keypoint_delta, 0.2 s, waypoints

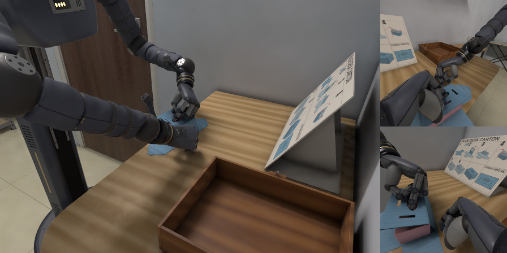R -21 465 684, -3 84 55, 97 -11 22, 0, tips 21 44 80, 18 47 124, 7 44 74, -10 40 66, -22 39 60. L -53 416 754, -46 75 -47, -62 11 78, 0, tips 21 -44 80, 17 -47 124, 6 -43 74, -10 -40 66, -22 -39 60. Base. Camera 478, 0 51 86, 100 0 0

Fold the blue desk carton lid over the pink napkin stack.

R494502505502499500502499500t500499500i500501501m500500500r500500500l500500500 L502501499500500499500500499t500500500i499498501m500500500r500500500l500500500 B500500500
